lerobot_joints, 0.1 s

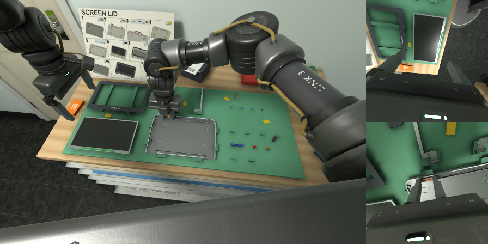R joints 87 -4 -109 73 -70 2 2, 524 6 36, 0 0 -100, -23 -97 0, 29. L joints 123 33 -123 117 -65 19 -120, 477 249 234, 0 0 -100, -94 34 0, 110. Torso joints 805. Base. Head -7 58. Camera 119 -9 626, 53 -7 -85, -13 -99 0
{"right_j1.pos": 86.6, "right_j2.pos": -4.3, "right_j3.pos": -109.3, "right_j4.pos": 73.3, "right_j5.pos": -70.5, "right_j6.pos": 1.9, "right_j7.pos": 2.0, "right_grip.pos": 26, "left_j1.pos": 123.4, "left_j2.pos": 32.7, "left_j3.pos": -123.4, "left_j4.pos": 116.9, "left_j5.pos": -65.0, "left_j6.pos": 18.7, "left_j7.pos": -120.0, "left_grip.pos": 100, "t1.pos": 804.5, "forward.pos": 0.0, "left.pos": 0.0, "turn_left.pos": 0.0, "pan.pos": -7.2, "tilt.pos": 57.7}

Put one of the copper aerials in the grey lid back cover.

{"right_j1.pos": 86.6, "right_j2.pos": -4.4, "right_j3.pos": -109.4, "right_j4.pos": 73.2, "right_j5.pos": -70.5, "right_j6.pos": 2.0, "right_j7.pos": 1.9, "right_grip.pos": 40, "left_j1.pos": 123.4, "left_j2.pos": 32.7, "left_j3.pos": -123.4, "left_j4.pos": 116.9, "left_j5.pos": -65.0, "left_j6.pos": 18.7, "left_j7.pos": -120.0, "left_grip.pos": 100, "t1.pos": 804.5, "forward.pos": 0.0, "left.pos": 0.0, "turn_left.pos": 0.0, "pan.pos": -7.0, "tilt.pos": 57.7}
